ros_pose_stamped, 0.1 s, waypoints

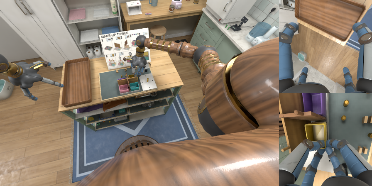R 641 -248 932, -20 25 -95, 49 -81 -32, 3, tips 0 -13 179, 13 0 179, 0 10 179, -13 0 180. L 664 352 1161, 40 3 -91, -52 -81 -26, 195, tips 0 110 179, 110 0 179, 0 -110 179, -110 0 179. Camera 63 -25 1729, 44 -19 -88, -40 -91 -1
right_pose: {position: {x: 0.6409, y: -0.2477, z: 0.9316}, orientation: {x: -0.949, y: -0.271, z: 0.064, w: 0.148}}
right_gripper: {position: 0.0034}
right_thumb: {thumb_x: 0.0000, thumb_y: -0.0127, thumb_z: 0.1791}
right_index: {index_x: 0.0132, index_y: 0.0000, index_z: 0.1794}
right_middle: {middle_x: -0.0003, middle_y: 0.0104, middle_z: 0.1785}
right_ring: {ring_x: -0.0126, ring_y: -0.0001, ring_z: 0.1796}
left_pose: {position: {x: 0.6642, y: 0.3518, z: 1.1612}, orientation: {x: -0.933, y: 0.294, z: -0.192, w: 0.078}}
left_gripper: {position: 0.1954}
left_thumb: {thumb_x: 0.0000, thumb_y: 0.1097, thumb_z: 0.1788}
left_index: {index_x: 0.1098, index_y: 0.0000, index_z: 0.1788}
left_middle: {middle_x: 0.0000, middle_y: -0.1097, middle_z: 0.1788}
left_ring: {ring_x: -0.1098, ring_y: 0.0000, ring_z: 0.1788}

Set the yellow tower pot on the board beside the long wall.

right_pose: {position: {x: 0.6365, y: -0.2411, z: 0.9287}, orientation: {x: -0.955, y: -0.274, z: 0.039, w: 0.104}}
right_gripper: {position: 0.0000}
right_thumb: {thumb_x: 0.0000, thumb_y: -0.0026, thumb_z: 0.1732}
right_index: {index_x: 0.0029, index_y: -0.0019, index_z: 0.1742}
right_middle: {middle_x: -0.0013, middle_y: 0.0031, middle_z: 0.1744}
right_ring: {ring_x: -0.0005, ring_y: -0.0032, ring_z: 0.1726}
left_pose: {position: {x: 0.6641, y: 0.3521, z: 1.1611}, orientation: {x: -0.933, y: 0.294, z: -0.193, w: 0.077}}
